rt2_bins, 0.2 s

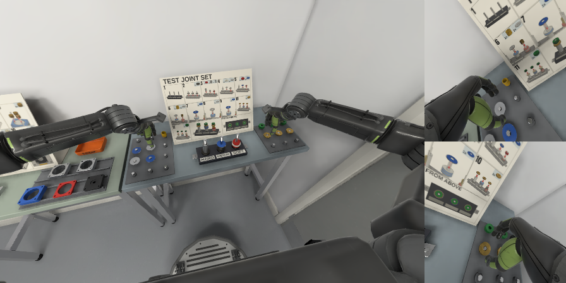R 543 -373 870, 0 -1 -100, 98 -18 0, 46, tips 15 16 124, 23 77 125, 6 78 125, -10 40 66, -21 39 60. L 557 170 881, 0 -1 -100, -100 -5 0, 50, tips 15 -14 125, 24 -79 126, 7 -80 126, -10 -40 66, -21 -39 59. Base. Head -10 48. Camera 100 -15 1331, 66 -12 -75, -17 -98 0

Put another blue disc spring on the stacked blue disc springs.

0 128 128 128 128 128 128 131 128 128 128 128 128 128 128 128 128 128 128 128 128 128 128 131 142 107 128 128 130 121 128 128 128 128 128 128 128 128 128 128 128 128 128 128 128 128 128 128 128 128
